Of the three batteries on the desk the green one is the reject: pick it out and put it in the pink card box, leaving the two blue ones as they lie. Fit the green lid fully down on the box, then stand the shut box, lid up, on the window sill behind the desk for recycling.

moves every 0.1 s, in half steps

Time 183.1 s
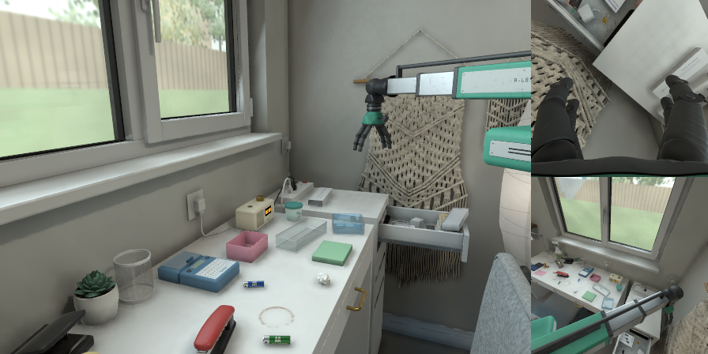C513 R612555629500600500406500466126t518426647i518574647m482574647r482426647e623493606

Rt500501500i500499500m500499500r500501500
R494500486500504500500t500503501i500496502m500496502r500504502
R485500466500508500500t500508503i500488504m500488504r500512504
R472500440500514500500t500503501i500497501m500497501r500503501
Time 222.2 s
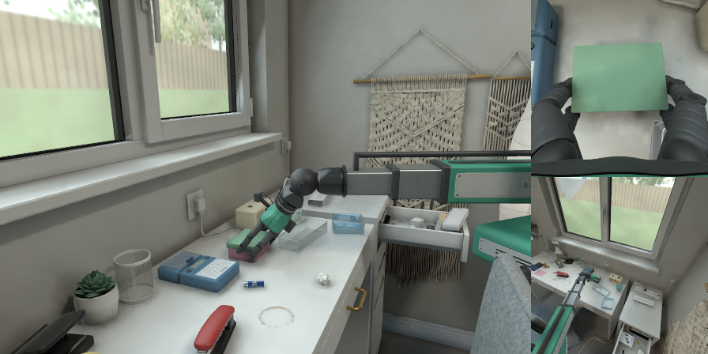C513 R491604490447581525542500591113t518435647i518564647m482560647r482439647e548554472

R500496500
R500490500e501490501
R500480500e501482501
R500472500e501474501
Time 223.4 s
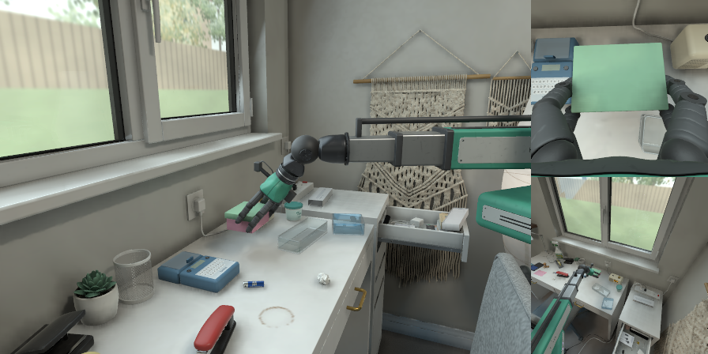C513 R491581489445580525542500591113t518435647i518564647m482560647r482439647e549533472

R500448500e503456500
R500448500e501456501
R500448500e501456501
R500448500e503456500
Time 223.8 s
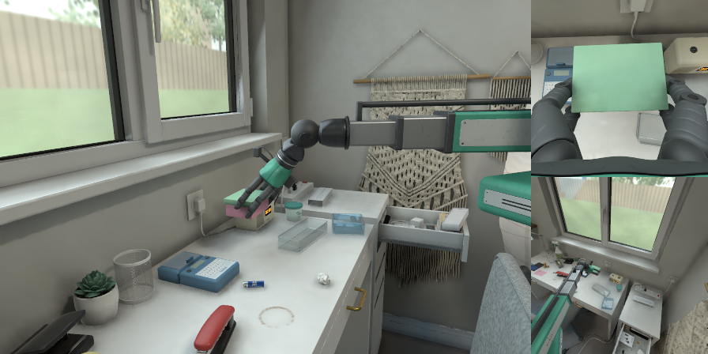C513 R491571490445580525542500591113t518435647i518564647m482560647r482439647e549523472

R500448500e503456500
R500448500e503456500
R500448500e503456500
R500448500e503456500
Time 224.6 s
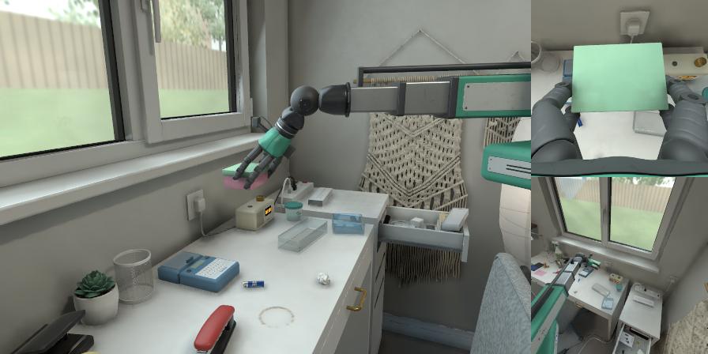C513 R491551490445580525542500591113t518435647i518564647m482560647r482439647e549503472

R501448501e503456500
R500450500e503456500
R500448500e503456500
R500448500e503456500
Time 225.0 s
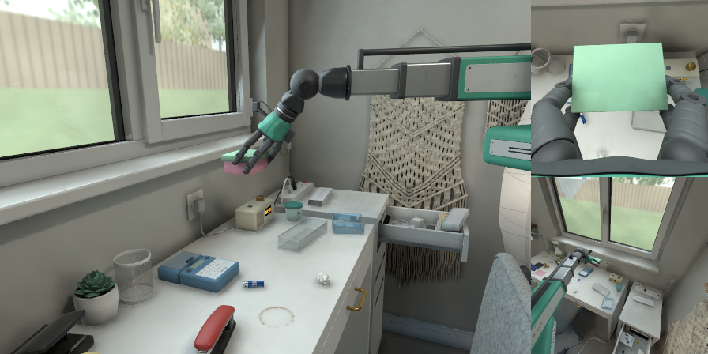C513 R491541490445580525542500591113t518435647i518564647m482560647r482439647e549493472

R501448499e503456500
R501450499e501456499
R500454500e499456501
R499460501e494458503
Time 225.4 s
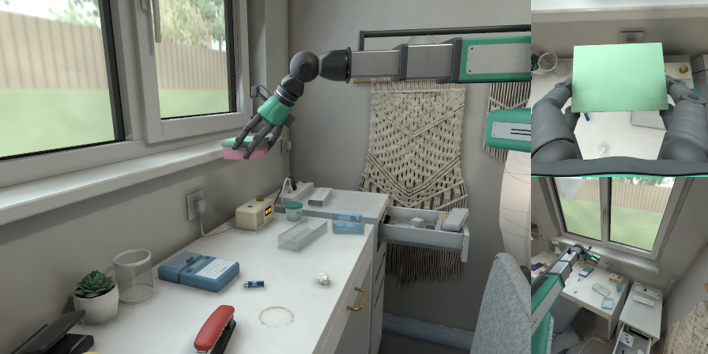C513 R491531490446581525542500591113t518435647i518564647m482560647r482439647e549483472

R500470500t500508502m500490501r500510501e496468502
R500482500e500482500
hold
R500498500
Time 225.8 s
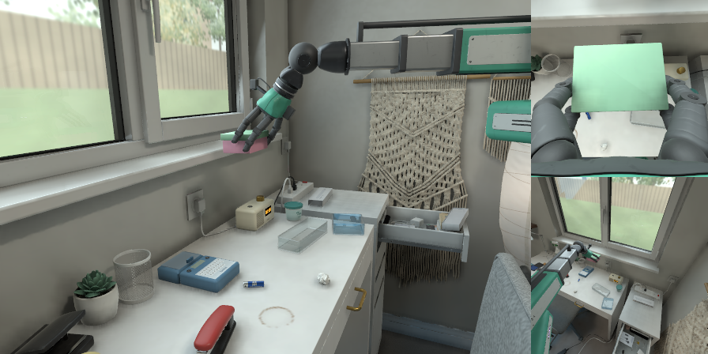C513 R491528490447581524542500591113t518435647i518564647m482561647r482439647e548478472

hold
hold
hold
hold
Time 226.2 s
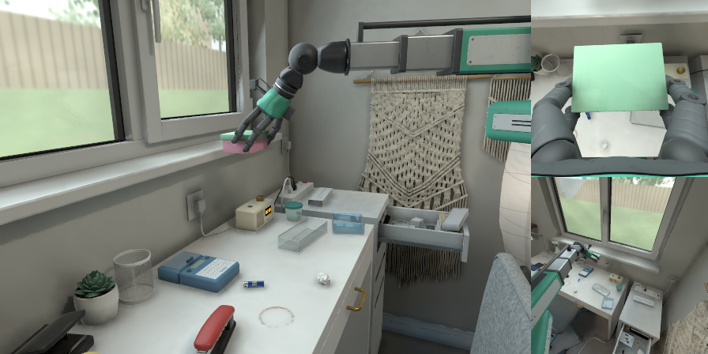C513 R491528490447581524542500591113t518435647i518564647m482560647r482439647e548478472

hold
R482498508
R461498518
R437500528500498500500
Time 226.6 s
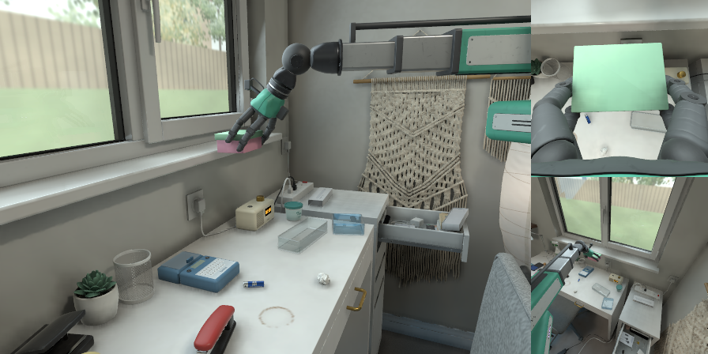C513 R485528492447581524542500591113t518435647i518564647m482560647r482439647e544478474

R423500534
R415498537
R415498540
R416498539
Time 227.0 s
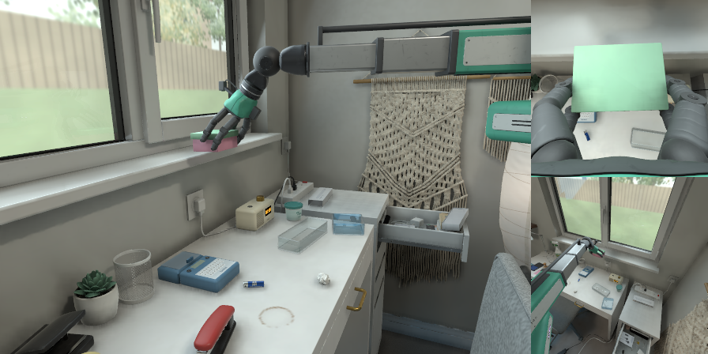C513 R466528501446581524542501591113t518435647i518564647m482560647r482439647e527478482

R415498537
R416498539
R419498539
R429500534
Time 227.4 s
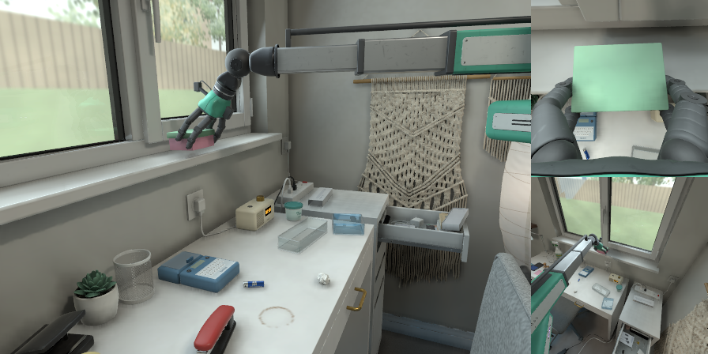C513 R448528510447581524542500591113t518435647i518564647m482560647r482439647e508478490

R441500524
R458500518
R473498513501502501500
R487500507
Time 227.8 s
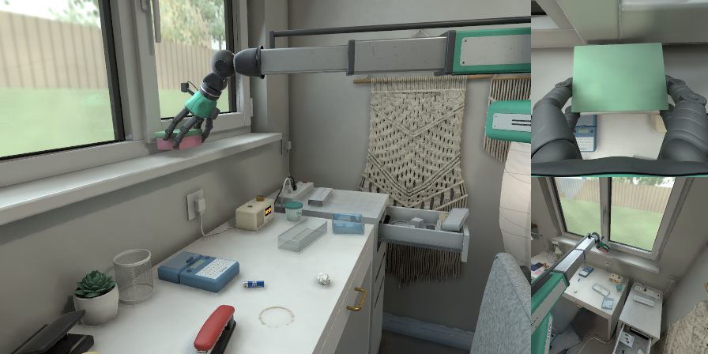C513 R440528513447581525542500591113t518435647i518564647m482560647r482439647e498478494

R496500502
hold
hold
hold
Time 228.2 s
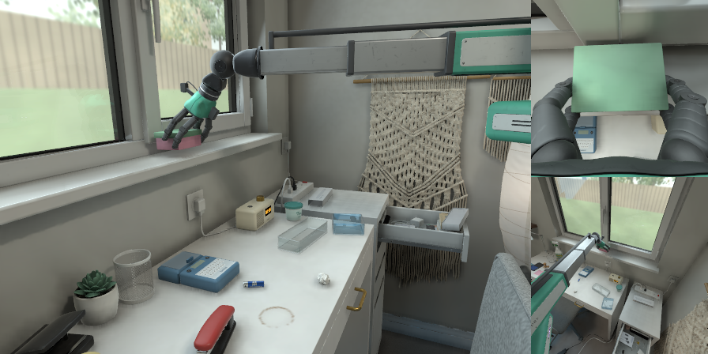C513 R440528513446581525542500591113t518435647i518564647m482560647r482439647e497478494

hold
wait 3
R500502500
hold
R500504500
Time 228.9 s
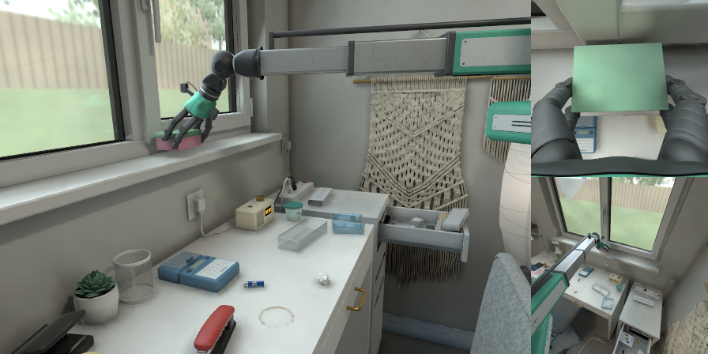C513 R440528513447581525542500591113t518435647i518564647m482560647r482439647e497479494

R500506500
R500506500
R500506500
R500508500
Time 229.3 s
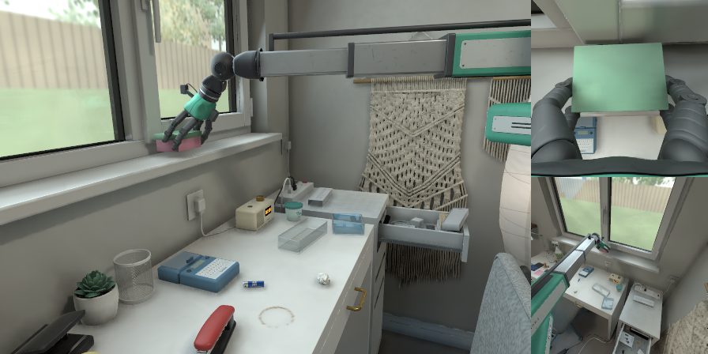C513 R440529513447581525542500591113t518435647i518564647m482560647r482439647e497480494

R500510500
R500508500
R503508500
R500510500
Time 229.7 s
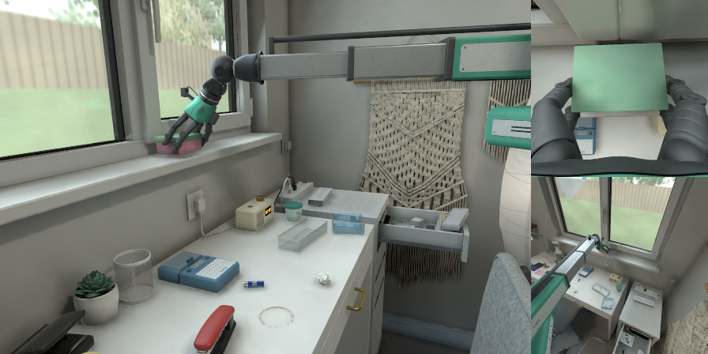C513 R440531513447581525542500591113t518435647i518564647m482560647r482439647e497482494

R500510500
R500510500
R500510500
R500510500
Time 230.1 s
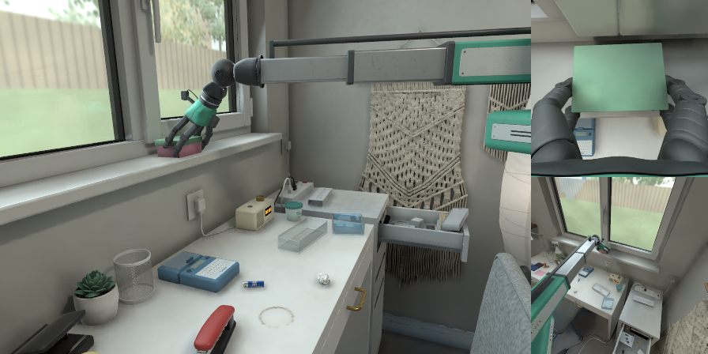C513 R440534513446581525542500591113t518435647i518564647m482561647r482439647e497484494

R500510500
R500498500e500496500
hold
hold
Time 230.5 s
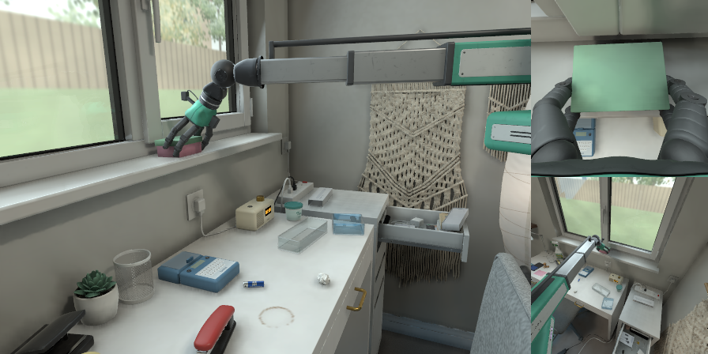C513 R440534513446581525542500591113t519435647i518564647m482560647r482439647e497484494

R500500500
hold
Rt500504501i500494501m500495501r500505501
R500500500t501500500i500500501m500500501r500500501
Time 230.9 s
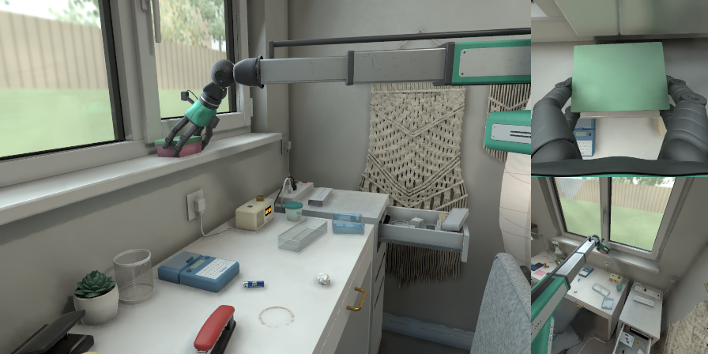C513 R440534513447581525542500591114t519435647i518564647m482561647r482439647e497484494

Rt500498500i500501500m500502500r500498500
Rt500497500i500502500m500502500r500497500
Rt500496500i500503500m500503500r500496500
Rt500493500i500507500m500509500r500490500
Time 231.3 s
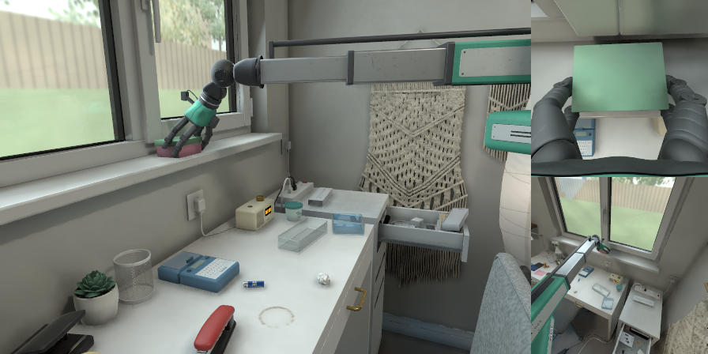C513 R440534513447581525542500591120t519431647i518567647m482564647r482436647e497484494

Ri500506500m500510500r500490500
Ri500504500
Rr500498500
hold
R510500496
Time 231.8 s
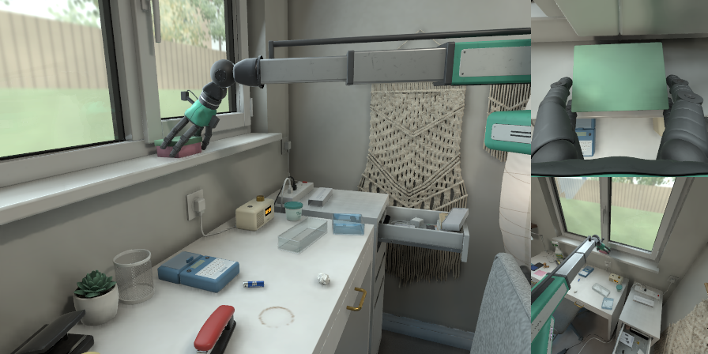C513 R440534513447581525542500591126t519425647i518574647m482574647r482426647e497484494

R529496487502500504500
R553492476502500507500
R577488466504500510500
R588486460506500511500
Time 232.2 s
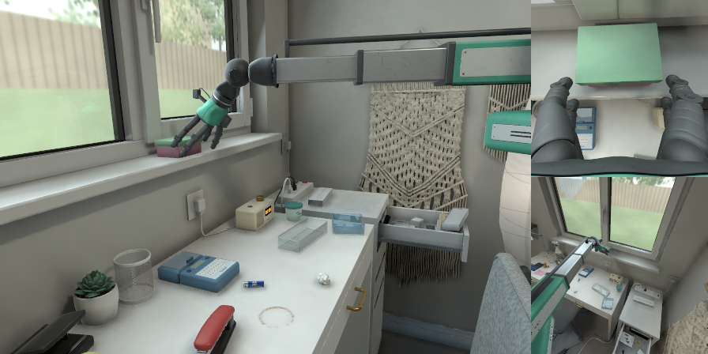C513 R450532509443578526542501591126t519425647i518574647m482574647r482426647e510484489

R591484457506500511500
R583484463504500510500
R569488469503500508500
R552490475503500506500
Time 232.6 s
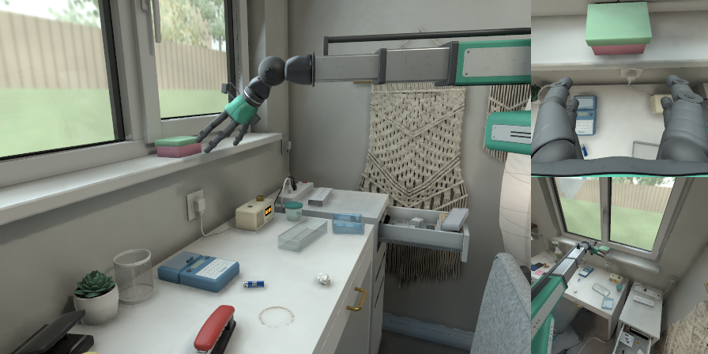C513 R468529500437572529542500591126t519425647i518574647m482574647r482426647e531484479

R536494482502500504500
R522496491
hold
R501500499
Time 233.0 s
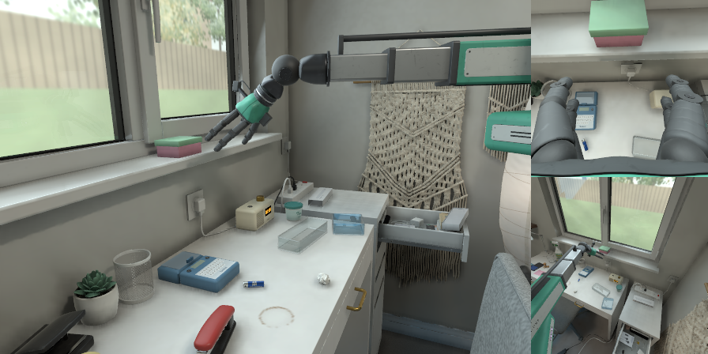C513 R474528498436571530542501591126t519425647i518574647m482574647r482426647e538484477

hold
hold
hold
hold
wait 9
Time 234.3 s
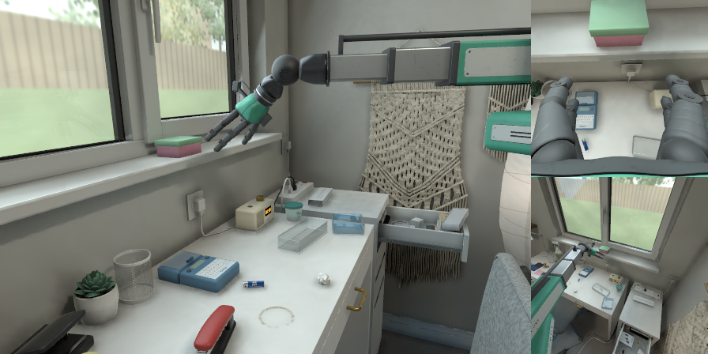C513 R474528497436571530542501591126t519425647i518574647m482574647r482426647e538484477

done
